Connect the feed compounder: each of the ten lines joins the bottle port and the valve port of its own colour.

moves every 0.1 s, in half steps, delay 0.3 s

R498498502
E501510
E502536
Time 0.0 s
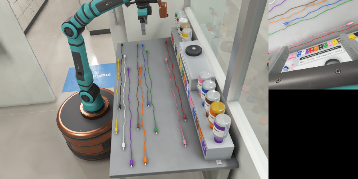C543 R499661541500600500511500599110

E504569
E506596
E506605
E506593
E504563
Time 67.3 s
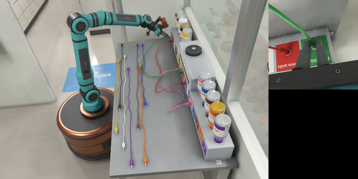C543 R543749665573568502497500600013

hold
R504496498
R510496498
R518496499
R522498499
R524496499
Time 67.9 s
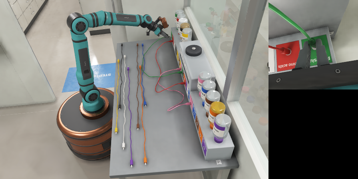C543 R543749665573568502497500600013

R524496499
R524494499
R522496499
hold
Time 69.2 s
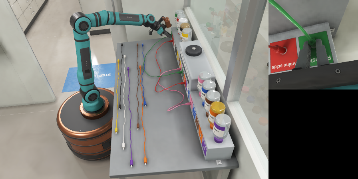C543 R549749665573568502497500600013

R498496498500500500509
hold
hold
hold
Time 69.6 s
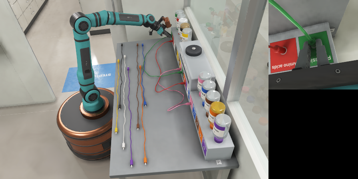C543 R549749665573568503497500600017

hold
R490490498
R480478497
R456460496500496500500
R430440496500490500500
R400426494500482500500
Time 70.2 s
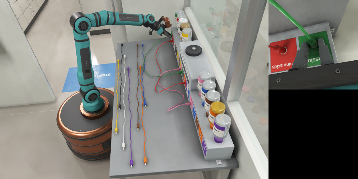C543 R548749665573568503497500600022

R374416493500474500500
R364418489500466500500
R365428483500454500500
R380444479500446500500
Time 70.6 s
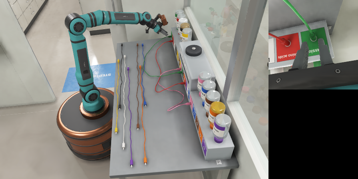C543 R537740665573568507491500600022

R399462475500442500500
R418476473502442501500
R433486473502442501500
R443492472502442501500
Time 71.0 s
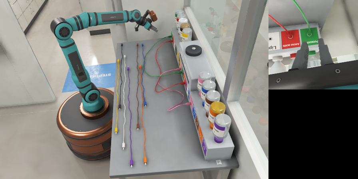C543 R517729662569568524467501594022

R446496473500440500500
R449500472500436500500
R449506471500432500500
R450512471501428499500
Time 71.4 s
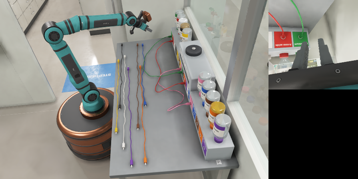C543 R506727658558569544439500579022

R453522472502426499500
R453534474502426499500
R456552478502428499500
R461574486501432502500
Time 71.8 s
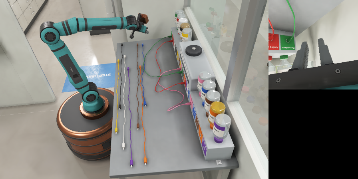C543 R499729653541569560418500557022

R468586491501438502500
R479588498500452502500
R486574502500466500500
R492548502
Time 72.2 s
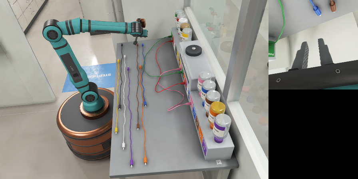C543 R492738650513568572401501517022

hold
hold
hold
hold
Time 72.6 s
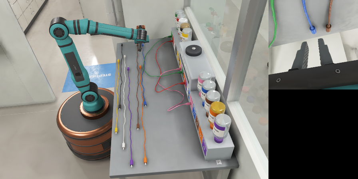C543 R490749650499568573400501498022

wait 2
R498502508
R498508516
R497518530
R497528540500498500500
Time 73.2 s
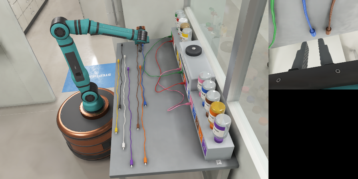C543 R490749650499568573400500498022

R497536546
R497540544
R497536534
R495530522500500500500
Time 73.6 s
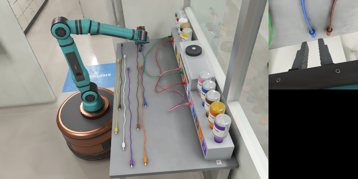C543 R490753655498568573400500497022

R498518512
hold
hold
hold
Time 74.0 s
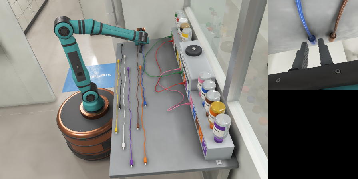C543 R490758660498568573400500497022

R498498498500500500478
hold
hold
R498498500
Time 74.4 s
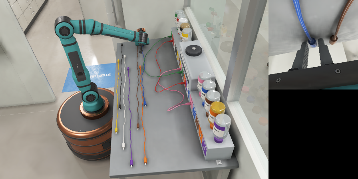C543 R490759661498568573400500497022

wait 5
R498500500
hold
hold
R500482498500502500500
R504460496500504500500
R516428484500516500500
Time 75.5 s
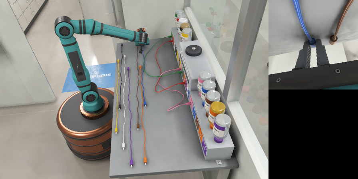C543 R490759661498568573400500497013

R531404469500528500500
R552402440500544500500
R571414413500556498500
R588440387500566498500
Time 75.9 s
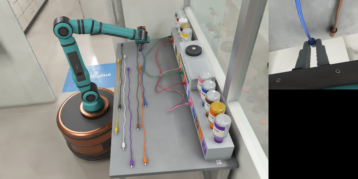C543 R492751659502568573400500504013

R595460372500570498500
R595476359499570498500
R590488347499568498500
R580492336499560498500
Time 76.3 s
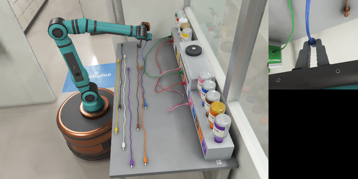C543 R502741646522568570405500531013

R570496329499554498500
R558496325499546498500
R549498321499542498500
R542498320497538500500
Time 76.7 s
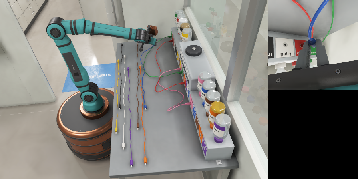C543 R518738619547568557423500564013

R536498319497534500500
R533498320497532500500
R530500318500530500500
R527500318500528500500
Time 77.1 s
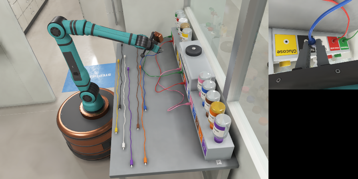C543 R526738591558568545439500579013

R525500318498526499500
R522500320497524501500
R522500320497524501500
R521500320498524499500
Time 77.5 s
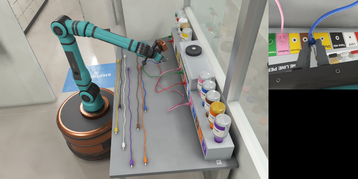C543 R531738562564568536452499587013

R521500320500524500500
R522502320500524500500
R525502318498526499500
R527506318498528499500
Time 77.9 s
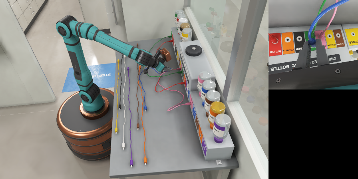C543 R534738538568568528462500592013

R530512325498530499500
R538528351498534499500
R546544384498536500500
R550554428498532500500
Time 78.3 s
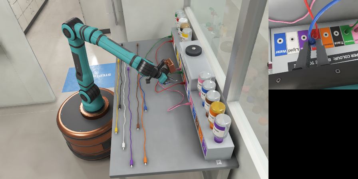C543 R538738509571568519475499597013

R545552464498524500500
R531536489
hold
hold
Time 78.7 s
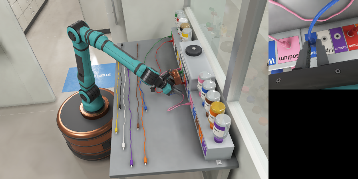C543 R545745491573568506493500600013

R500500502
hold
hold
hold
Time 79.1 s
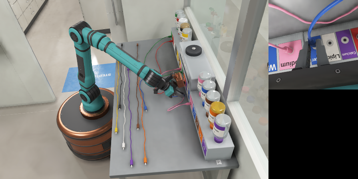C543 R548749490573568502497500600013

hold
R498496504
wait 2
R506496504
R512496504
R520496503
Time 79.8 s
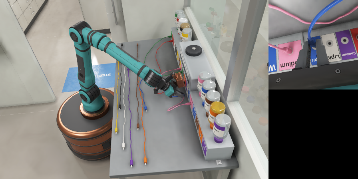C543 R548749490573568502497500600013

R524498503
R526498503
R526498505
R522496503
